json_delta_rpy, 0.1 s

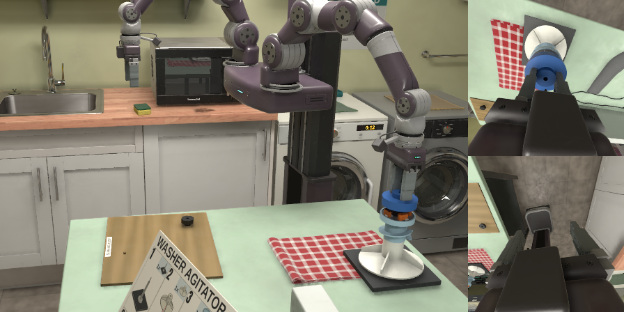R 458 -166 357, 0 -1 -100, 0 -100 1, 94. L -71 653 223, 0 0 -100, 6 100 1, 38. Base. Camera 734 1714 761, -31 -89 -34, -95 32 2

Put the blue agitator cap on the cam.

{"left": {"position": {"x": 0.5, "y": 0.2, "z": -4.3}, "grip": 0.00}}
